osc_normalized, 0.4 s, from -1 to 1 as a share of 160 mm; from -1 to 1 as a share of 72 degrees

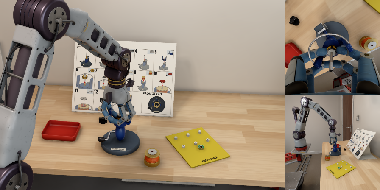R 749 -247 111, 0 1 -100, -52 -85 -1, 19, tips 17 -19 130, 18 16 131, -18 5 127, -18 -6 127. Camera -517 -414 952, 87 5 -50, 7 -100 1

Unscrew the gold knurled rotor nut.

[-0.014, -0.024, -0.005, -0.002, 0.000, 0.177, 0.94, 0.000, 0.000, 0.000, 0.000, 0.000, 0.000, 0.000, 0.000, 0.000, 0.000, 0.000, 0.000]
